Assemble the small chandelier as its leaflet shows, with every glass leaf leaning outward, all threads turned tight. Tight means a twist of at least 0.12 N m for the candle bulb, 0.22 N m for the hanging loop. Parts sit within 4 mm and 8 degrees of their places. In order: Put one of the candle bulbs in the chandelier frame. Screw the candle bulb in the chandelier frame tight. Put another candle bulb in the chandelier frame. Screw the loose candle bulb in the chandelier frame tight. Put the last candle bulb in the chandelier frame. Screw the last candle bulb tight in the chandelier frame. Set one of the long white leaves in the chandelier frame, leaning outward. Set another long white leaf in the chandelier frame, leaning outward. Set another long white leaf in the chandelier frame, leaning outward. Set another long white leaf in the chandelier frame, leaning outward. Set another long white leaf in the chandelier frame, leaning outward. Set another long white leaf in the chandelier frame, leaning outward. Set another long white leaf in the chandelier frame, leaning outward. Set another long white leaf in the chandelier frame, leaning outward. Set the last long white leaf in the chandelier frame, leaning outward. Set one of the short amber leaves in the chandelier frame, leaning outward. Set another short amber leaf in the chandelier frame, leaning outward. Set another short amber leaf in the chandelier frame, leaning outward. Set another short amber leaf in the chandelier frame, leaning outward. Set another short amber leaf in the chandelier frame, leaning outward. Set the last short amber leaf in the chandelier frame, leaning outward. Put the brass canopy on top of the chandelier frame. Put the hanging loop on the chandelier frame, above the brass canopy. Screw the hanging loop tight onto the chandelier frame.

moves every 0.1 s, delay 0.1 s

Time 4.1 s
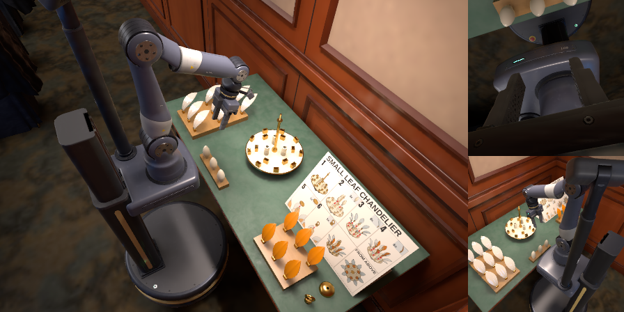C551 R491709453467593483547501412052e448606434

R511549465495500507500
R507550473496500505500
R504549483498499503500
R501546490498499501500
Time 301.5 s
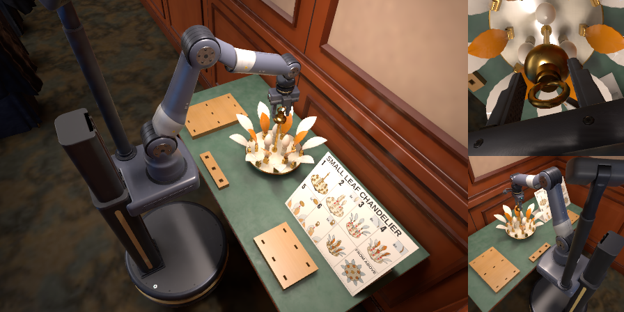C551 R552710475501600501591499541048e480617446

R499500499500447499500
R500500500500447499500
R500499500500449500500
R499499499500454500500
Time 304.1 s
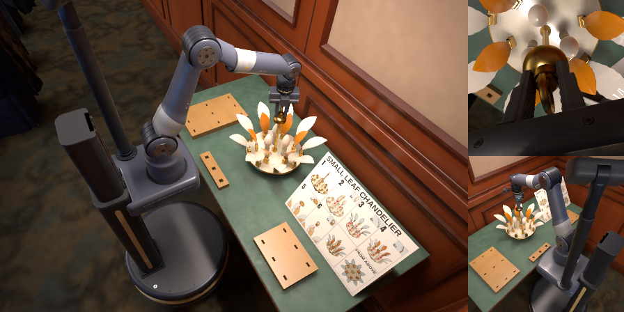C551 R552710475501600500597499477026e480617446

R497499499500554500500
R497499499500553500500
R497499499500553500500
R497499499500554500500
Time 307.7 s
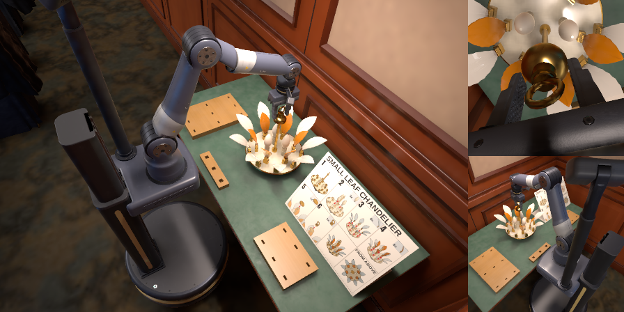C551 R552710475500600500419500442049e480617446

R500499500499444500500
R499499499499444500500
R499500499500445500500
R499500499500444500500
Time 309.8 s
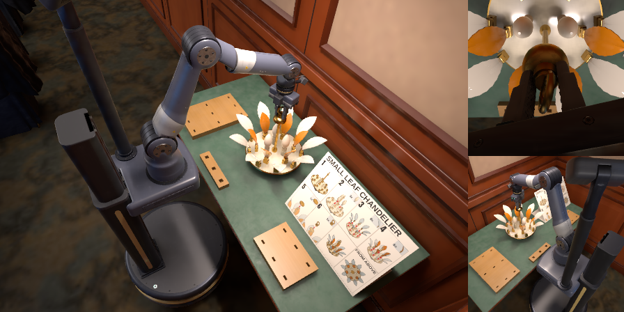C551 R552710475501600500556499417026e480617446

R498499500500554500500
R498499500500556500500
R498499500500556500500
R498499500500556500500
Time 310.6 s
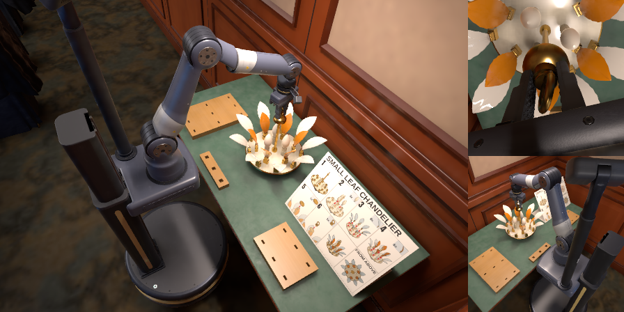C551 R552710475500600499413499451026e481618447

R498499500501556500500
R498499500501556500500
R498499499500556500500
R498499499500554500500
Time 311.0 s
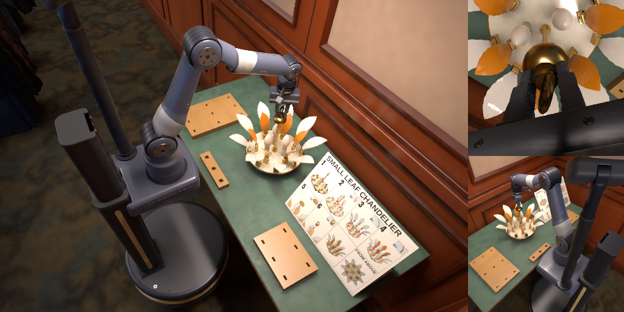C551 R552710475500600501405500530026e481618446

R497499499500550500500
R497499500500539500500
R497499500500528500500
R497499500500515500500
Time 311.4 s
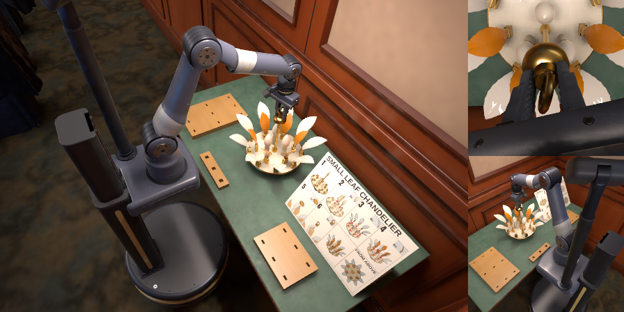C551 R552710475500600501438500579026e481617446

R497499500500506501523
hold
hold
hold
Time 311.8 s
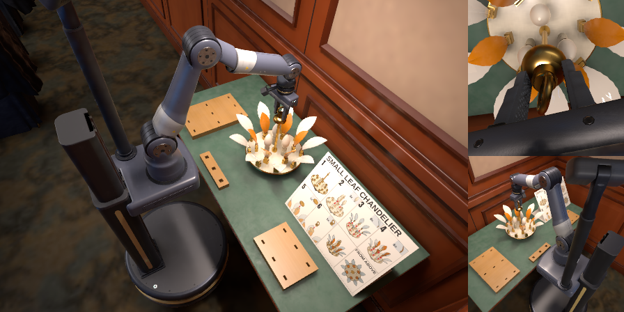C551 R552710475500600501442499582046e481617446

R500500499
hold
R499500499500498500500
R499499499500489499500
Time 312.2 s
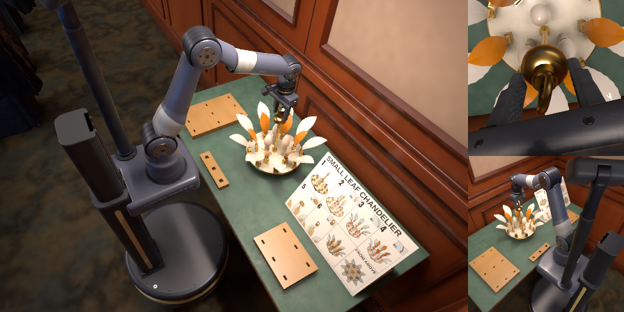C551 R552711475499600501441499581049e481618446

R499499499500479499500
R499499499500466500500
R500499500500455500500
R500500500500448500500
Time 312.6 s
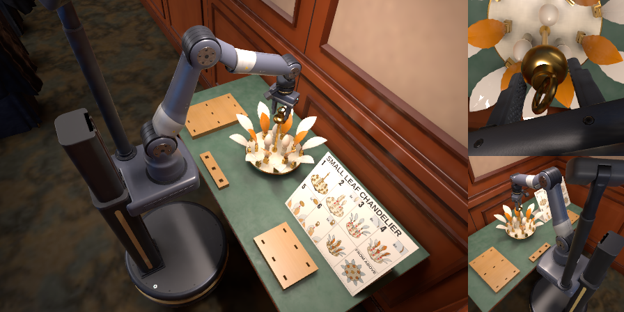C551 R552710475500600500410500544049e481617446

R500500499500445500500
R499499499500443500500
R499499499500444500500
R499500499500443500500
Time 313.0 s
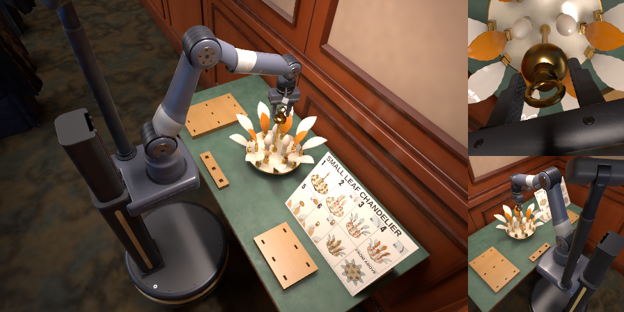C551 R552710475500600500408500462049e481617446

R500500499500444500500
R500499500500444500500
R500499500500444500500
R499499499500444500500
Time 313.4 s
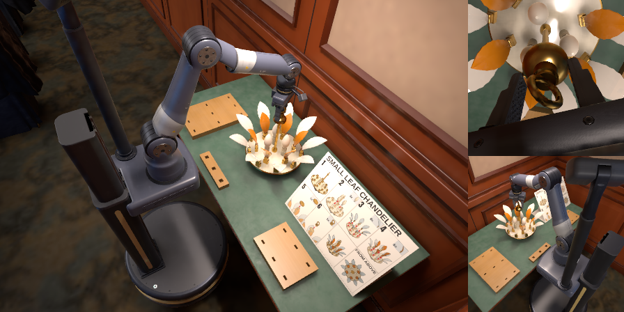C551 R552710475500600500468500405049e481617447

R499500499500444500500
R499499499500444500500
R499499499499443500500
R499499499500443500500
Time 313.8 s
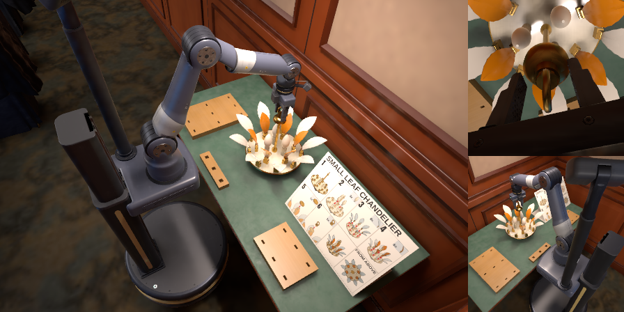C551 R552710475501600500550499413049e480617446

R500500500500443500500
R500500500500444499500
R499499500500444500500
R499499499500444500500
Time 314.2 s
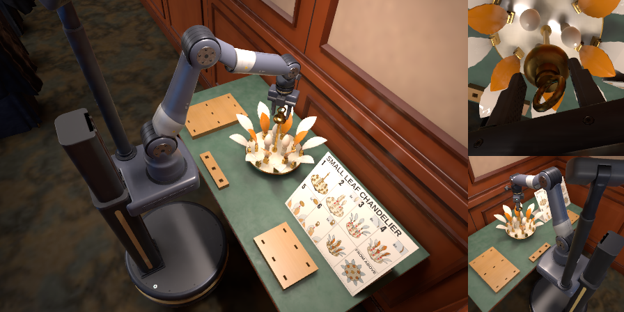C551 R552710475501600500598499481049e480617446

R500499499500444500500
R499499499500444500500
R499499499500444500500
R499500499500444499500
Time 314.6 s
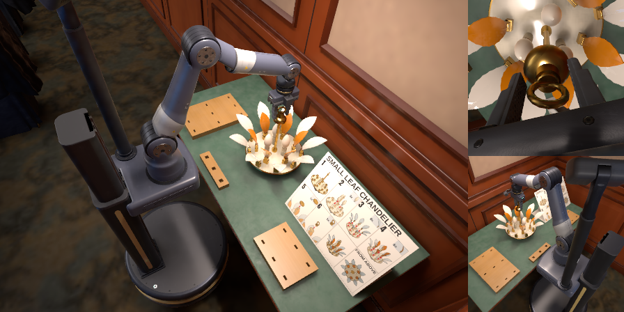C551 R552710475501600501579499561049e480617446

R500500499500444499500
R499499499500446500500
R499499500500450500500
R500499500500461500500
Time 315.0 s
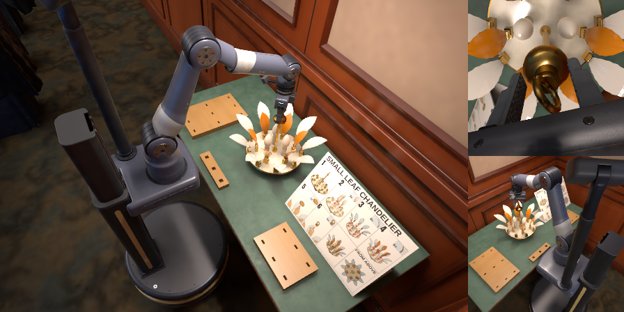C551 R552710475500600501511499599049e480617446

R500500499500472500462
R500500499500485500500
hold
hold
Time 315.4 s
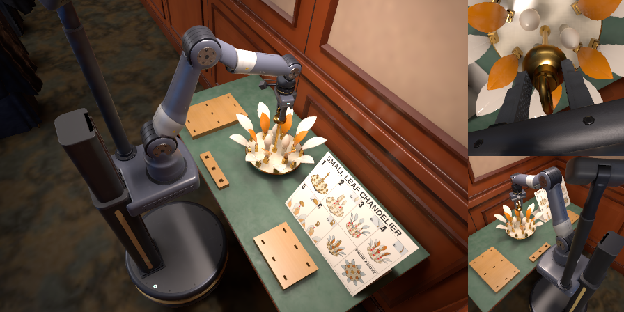C551 R552710475500600501484499599027e481617446

hold
hold
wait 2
R499499500500509500500
R499499500500519500500
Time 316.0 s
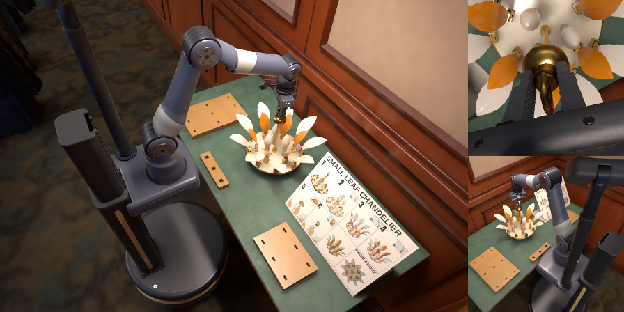C551 R552710475500600501486499599025e481617446

R499499500500528500500
R499499500500532500500
R499499500500530500500
R499499500500527500500
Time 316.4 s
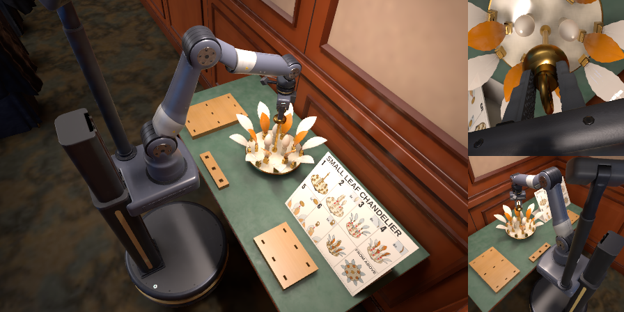C551 R552710475500600501527499596026e480617446

R499499500500525500500
R499499499501525499500
R500500499501525499500
R500500499500524500500
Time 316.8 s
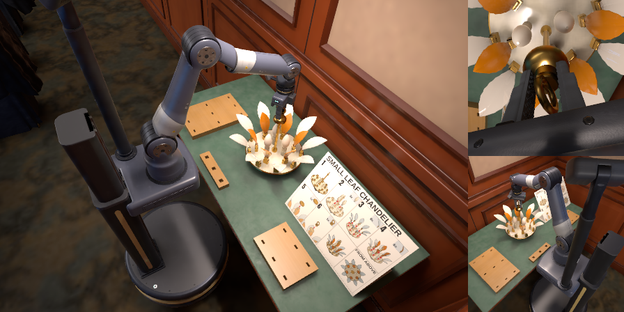C551 R552710475501600501561499579025e480617446

R499500499501525500500
R499500499501525500500
R499500499500523500500
R499499498500520500500
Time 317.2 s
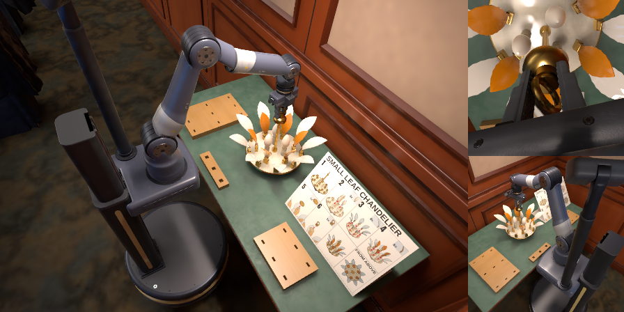C551 R552710476501600501585499552026e480617446

R499499498501512500500
hold
R498499498500501500500
hold
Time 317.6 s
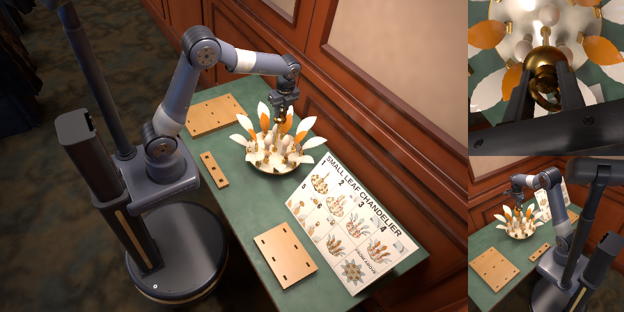C551 R552710475501600501592499539025e480617446

hold
R498499498500500500525
hold
R499499499
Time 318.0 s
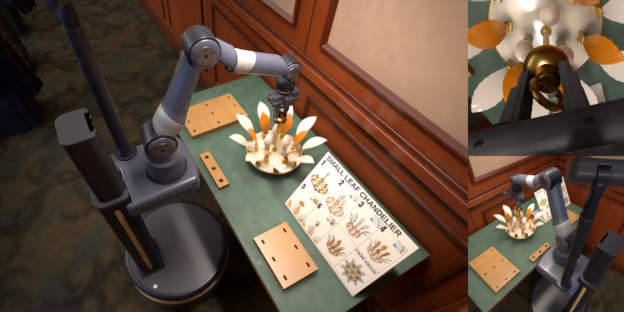C551 R552710475501600501592499538039e480617446

hold
hold
hold
R500498499
R500487499
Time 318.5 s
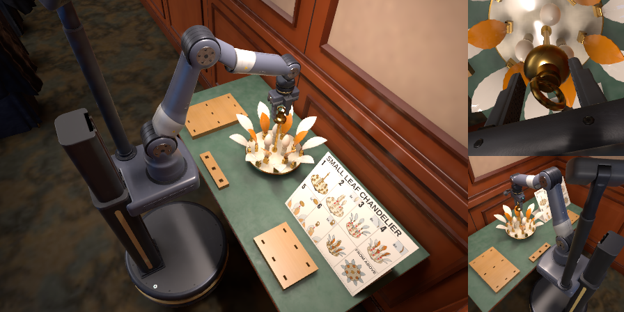C551 R552710475501600501592499539050e480617446

R499474499
R497462499
R493458497
R480464492
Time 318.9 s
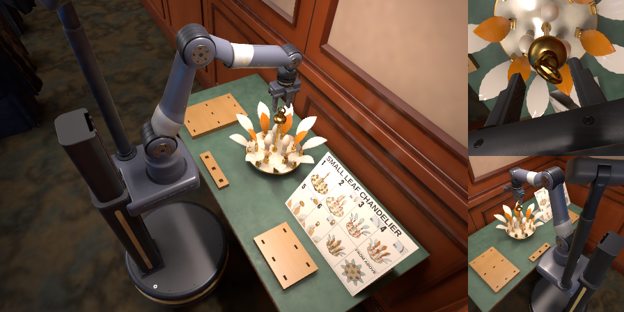C551 R551696475501600501592499539050e475614444

R467475486
R458483483
R457487483
R462490485
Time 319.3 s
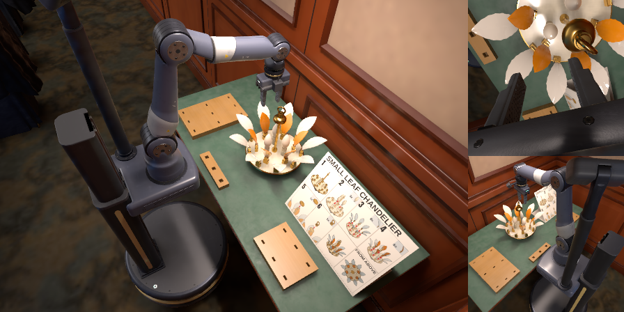C551 R534687468501600501592498539050e458608437

R470493488
R483496493
hold
hold
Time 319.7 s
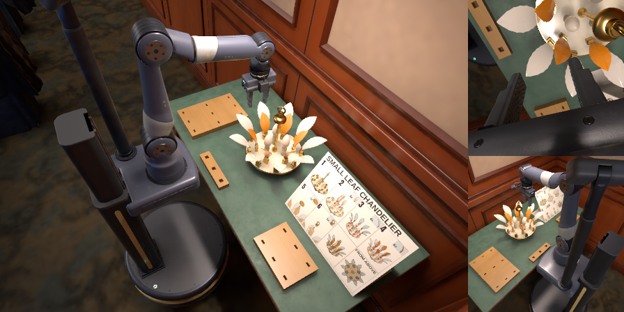C551 R526685465501600501592498539050e450606434

hold
hold
hold
R500500499
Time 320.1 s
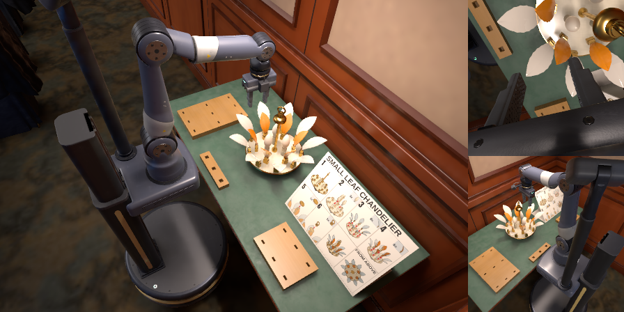C551 R526685465501600501592499539050e450606434

hold
R500500499
R500500499
hold
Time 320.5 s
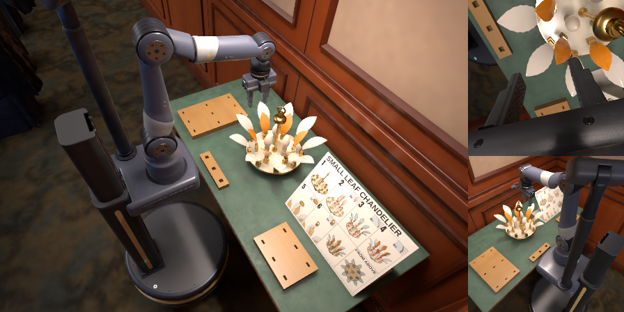C551 R526685465501600501592499539050e450606434

hold
hold
hold
hold
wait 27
done
